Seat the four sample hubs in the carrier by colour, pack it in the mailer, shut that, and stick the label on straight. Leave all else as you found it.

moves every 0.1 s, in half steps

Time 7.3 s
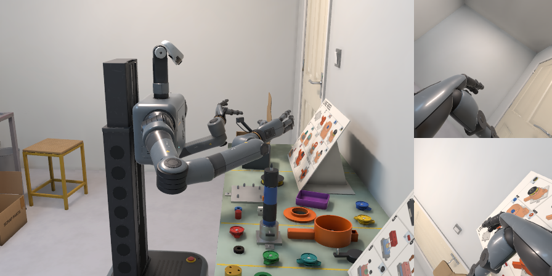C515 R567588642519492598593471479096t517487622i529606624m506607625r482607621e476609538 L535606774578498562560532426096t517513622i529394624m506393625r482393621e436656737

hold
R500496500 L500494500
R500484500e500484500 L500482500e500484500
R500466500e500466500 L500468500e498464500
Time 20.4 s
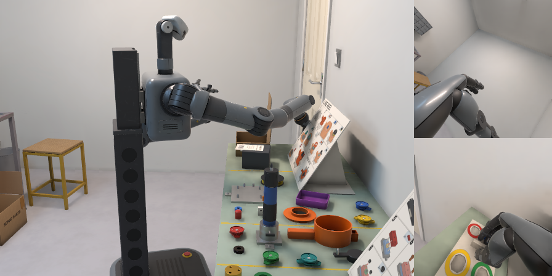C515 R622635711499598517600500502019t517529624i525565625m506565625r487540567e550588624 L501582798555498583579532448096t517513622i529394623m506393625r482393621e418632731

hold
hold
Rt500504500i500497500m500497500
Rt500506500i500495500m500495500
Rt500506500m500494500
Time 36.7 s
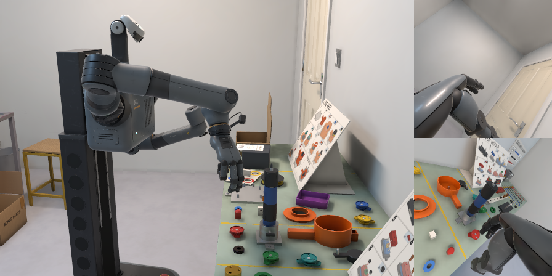C515 R519611528494599511540512409056t516511624i527583625m506583624r487540566e434531511 L518582730586498550548532419096t517513622i529394623m506393625r482393621e414632707

R503552419489438489500
R502550421489440489500
R499546438491454491500
R500542460493470493500
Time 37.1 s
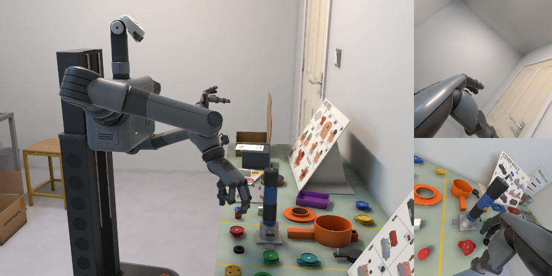C515 R520621512498600501573502432056t516511624i527583625m506583624r487540566e423538507 L518582729586498550548532419096t517513622i529394623m506393625r482393621e414632707

R500526482496484496500
hold
hold
hold
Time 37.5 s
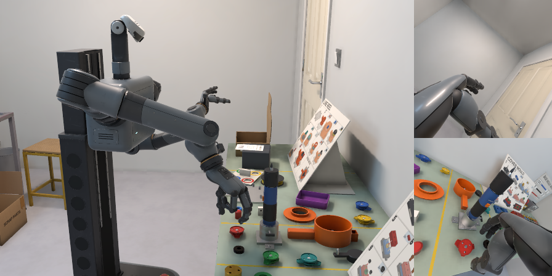C515 R520625509500600499578500437056t516511624i527583625m506583624r487540566e422539507 L518582730586498550548532419096t517513622i529394623m506393625r482393621e414632707

hold
R511520509
R520538516
R522548516
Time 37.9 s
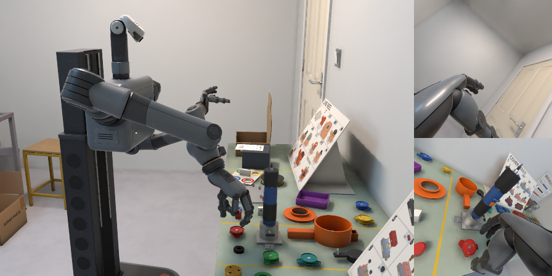C515 R521627510500600500578500437056t516511624i527583625m506583624r487540566e426539507 L518582730586498550549532419096t517513622i529394623m506393625r482393621e414632707

R517550512
R509540507
R502526502
R498512500
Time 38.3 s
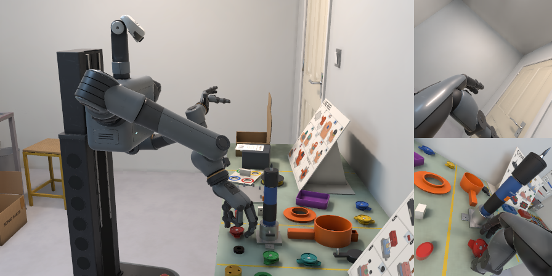C515 R524637512500600500578500437056t516511624i527583625m506583624r487540566e433540508 L518582730586498551548532419096t517513622i529394623m506393625r482393621e414632707

R500504500
R500500500
Rt500505500i500498500m500497501
Rt500507500i500496500m500495501
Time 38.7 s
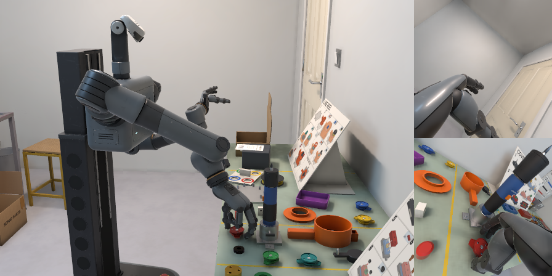C515 R524638512500600500578500437052t516513624i527582625m506582625r487540566e434540508 L518582730586498551548532419096t517513622i529394623m506393625r482393621e414632707

Ri500495500m500495500
Rt500504500i500495500m500494500
Rt500504500i499494500m500494500
Ri499494500m500494500
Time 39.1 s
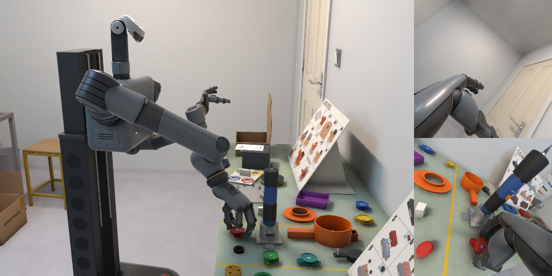C515 R524638512500600500578500437039t517519624i526575625m506574625r487540566e434540508 L518582730586498550548532419096t517513622i529394623m506393625r482393621e414632707

Rt500504500i499494500m500494500
Rt500505500i499494500m500494500
Rt500500499i499493500m500499500
Rt500504499i500497499m500498499
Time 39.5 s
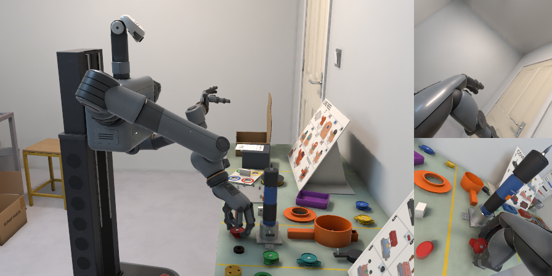C515 R524638512500600500578500437035t516519624i526569625m506571625r487540566e434540508 L518582730586498550548532419096t517513622i529394623m506393625r482393621e414632707

Rt501511498i500496499m500495498r500500498
Rt502517497i500495498m500493498r500500497
Rt501513498i500495499m500495498
Rt501513498i500494499m500494498r500500497
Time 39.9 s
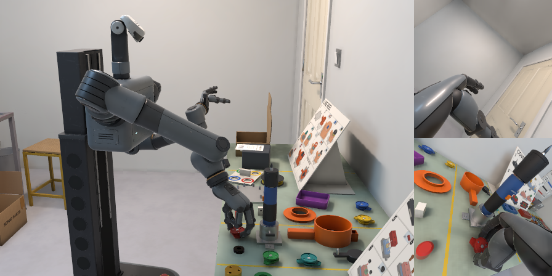C515 R524638512500600500578500437032t517521624i526570625m506570625r487540564e434540508 L518582730586498550548532419096t517513622i529394623m506393625r482393621e414632707

Rr500500497
Rm500493498
Rt501513497r500500497
R500496500t501514497i499493498
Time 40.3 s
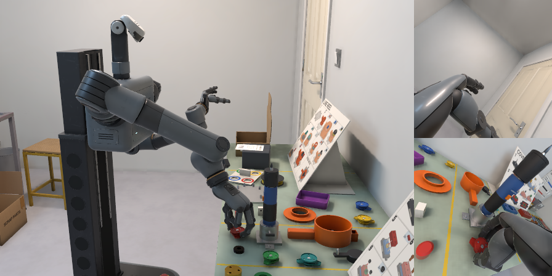C515 R524638512500600500578500437032t517521624i526569625m506570625r487540560e434540508 L518582730586498550548532419096t517513622i529394623m506393625r482393621e414632707

R500478500r500501497
R498456504502500500500
R494442517504498500500t501515497r500501498
R487442534508498499500m500492498r500501499
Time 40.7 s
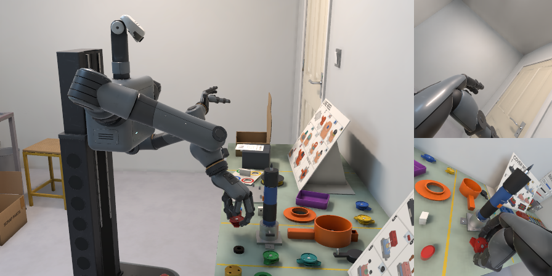C515 R523628515500600502578501438032t516522624i526569625m506570625r487542557e429539507 L518582730586498551549532419096t517513622i529394623m506393625r482393621e414632707

R481452562514498499500r500501499
R475464585518498500500t502516496i499492498
R474472595520498500500t502517496
R480474599520498500500
